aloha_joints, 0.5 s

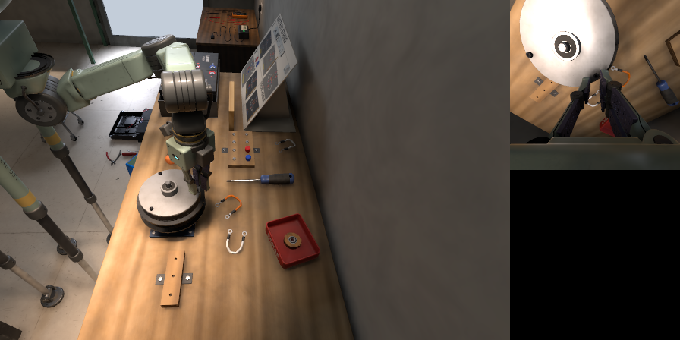R joints -7 107 76 89 73 104 143, 627 -336 131, 0 0 -100, 75 66 0, 15. Torso joints 595. Camera 649 -766 636, 18 66 -73, 98 -19 7
[-0.121, 1.869, 1.319, 1.545, 1.268, 1.816, 2.493, 0.12, 0.595]

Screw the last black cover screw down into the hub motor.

[-0.085, 1.990, 1.432, 1.509, 1.156, 1.721, 1.424, 0.12, 0.595]
